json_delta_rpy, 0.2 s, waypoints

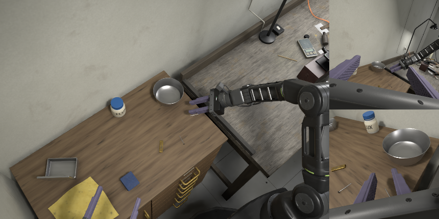R 615 -205 69, 56 57 -60, 72 -70 0, 36. L 433 283 330, 57 -82 -7, -82 -57 2, 110. Camera 216 321 1261, 35 -31 -89, -62 -78 3

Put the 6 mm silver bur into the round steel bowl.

{"right": {"position": {"x": -7.0, "y": -7.8, "z": -9.0}, "rotation": {"roll": 1.0, "pitch": -0.5, "yaw": 8.5}}, "left": {"rotation": {"roll": 0.0, "pitch": -0.1, "yaw": 0.0}}}
